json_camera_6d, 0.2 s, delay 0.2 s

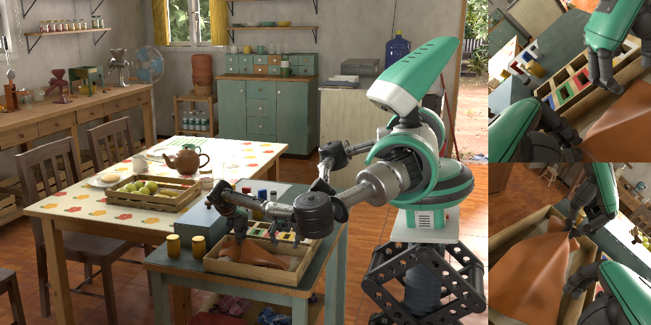R 133 261 1644, -3 95 31, -95 -12 28, 46, tips 15 16 124, 24 78 125, 6 78 125, -10 40 66, -22 39 60. L -13 246 1632, 3 95 30, -36 29 -89, 0, tips 16 -38 125, 24 -50 125, 7 -47 126, -11 -43 56, -22 -42 51. Base. Camera 1594, -2 -96 -29
{"right": {"position": [0.133, 0.261, 1.644], "rotation": [-0.299, 0.289, -0.910, -0.954, -0.121, 0.275], "gripper": 0.046, "thumb": [0.015, 0.016, 0.124], "index": [0.024, 0.078, 0.125], "middle": [0.006, 0.078, 0.125], "ring": [-0.010, 0.040, 0.066], "little": [-0.022, 0.039, 0.060]}, "left": {"position": [-0.013, 0.246, 1.632], "rotation": [0.931, 0.080, -0.355, -0.363, 0.289, -0.886], "gripper": 0.000, "thumb": [0.016, -0.038, 0.125], "index": [0.024, -0.050, 0.125], "middle": [0.007, -0.047, 0.126], "ring": [-0.011, -0.043, 0.056], "little": [-0.022, -0.042, 0.051]}, "base": [0.000, 0.000, 0.000]}

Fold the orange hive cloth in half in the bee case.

{"right": {"position": [0.133, 0.260, 1.644], "rotation": [-0.291, 0.289, -0.912, -0.956, -0.118, 0.268], "gripper": 0.047, "thumb": [0.015, 0.016, 0.124], "index": [0.024, 0.077, 0.125], "middle": [0.006, 0.078, 0.125], "ring": [-0.011, 0.041, 0.066], "little": [-0.021, 0.039, 0.060]}, "left": {"position": [-0.013, 0.244, 1.631], "rotation": [0.932, 0.078, -0.355, -0.362, 0.289, -0.886], "gripper": 0.000, "thumb": [0.020, -0.078, 0.104], "index": [0.018, -0.032, 0.117], "middle": [0.003, -0.030, 0.114], "ring": [-0.011, -0.043, 0.055], "little": [-0.021, -0.041, 0.051]}, "base": [0.000, 0.000, 0.000]}
